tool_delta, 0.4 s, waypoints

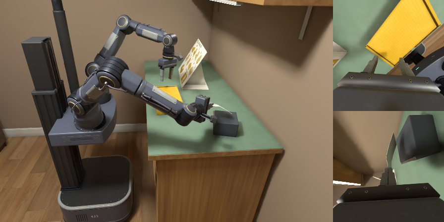R 213 478 898, 60 21 78, -12 98 -17, 0. L 6 481 1241, -8 100 -3, -72 -8 -69, 61. Base. Camera 626, 1 50 87, 100 -2 0

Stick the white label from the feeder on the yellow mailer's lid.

R499497500500500500501 L481469500504504442475 B500500500
